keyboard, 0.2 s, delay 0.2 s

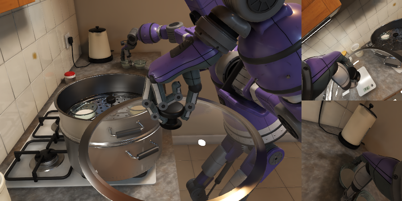R -175 580 1673, 0 100 0, -50 0 86, 96, tips 15 -13 123, 24 106 124, 7 107 125, -10 41 66. L 30 233 399, 0 100 0, 100 0 0, 25, tips 15 -25 124, 24 -67 125, 6 -62 126, -10 -43 56. Base. Camera 621, -1 46 89, 100 3 0

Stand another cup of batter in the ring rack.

R> x20 thumb 0 10 -1 index 0 -9 -1 middle 0 -9 0 L> x15
